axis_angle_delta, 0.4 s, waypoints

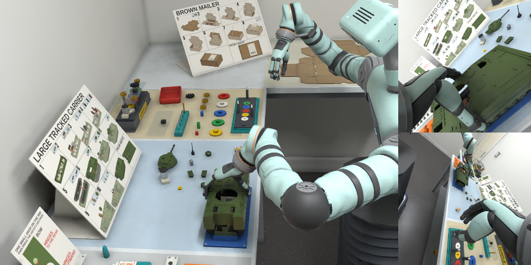R 392 -350 202, 0 0 -100, 53 85 0, 26, tips 12 20 104, 18 59 105, 4 59 106. L 531 147 86, 0 -1 -100, -100 0 0, 81, tips 13 18 98, 18 -94 101, 3 -92 105. Base. Camera 384 1183 919, 17 -84 -52, -99 -14 -9

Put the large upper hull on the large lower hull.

right position: 0.0 0.0 -0.1; rotation: -0.90 -0.07 -0.43 0.2; gripper: 2.6; thumb: 0.0 0.0 0.0; index: 0.0 -0.1 0.0; middle: 0.0 0.1 -0.1
left position: 0.1 0.1 -0.6; rotation: -0.93 -0.33 -0.17 2.8; thumb: -0.2 -0.1 0.0; index: 0.0 0.6 0.2; middle: 0.1 0.8 0.1
base: 0.0 0.1 0.0
